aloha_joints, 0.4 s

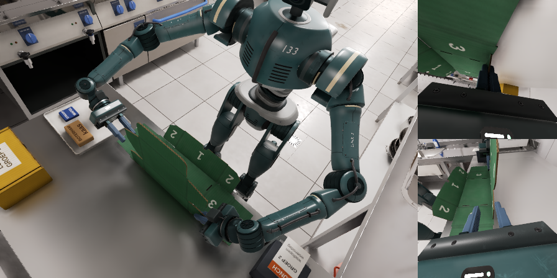R joints 61 44 -70 56 143 -78 72, 541 -208 103, -3 93 -38, 99 10 14, 34. L joints 57 38 -65 68 110 -66 -73, 548 148 41, 2 -72 -70, 100 6 -3, 2. Torso joints 461. Base. Camera 798 281 806, -51 -33 -79, -67 73 13
[0.998, 0.671, -1.141, 1.185, 1.920, -1.151, -1.268, 0.02, 1.060, 0.774, -1.225, 0.981, 2.499, -1.364, 1.262, 0.31, 0.461, 0.000, 0.000, 0.000]

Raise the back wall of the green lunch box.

[1.004, 0.671, -1.149, 1.191, 1.905, -1.149, -1.258, 0.01, 1.026, 0.697, -1.138, 0.840, 2.477, -1.428, 1.424, 0.31, 0.460, 0.000, 0.000, 0.000]
